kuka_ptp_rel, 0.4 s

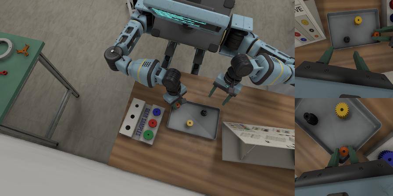R joints 133 12 -80 98 -94 83 26, 518 69 815, 17 29 -94, 87 -49 1, 28. L joints 148 64 -77 133 -83 92 55, 454 241 897, 39 -11 -91, -28 -96 0, 63. Torso joints 195. Base. Camera 887 71 1792, -34 -16 -93, -34 94 -3

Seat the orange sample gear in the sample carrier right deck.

R: PTP_REL {A1 4.61, A2 0.89, A3 2.22, A4 -1.23, A5 4.42, A6 3.11, A7 2.18}
R: GRIP(0.8)
L: PTP_REL {A1 -2.92, A2 -7.17, A3 -3.50, A4 -5.56, A5 -5.79, A6 0.21, A7 6.38}
L: GRIP(47.1)
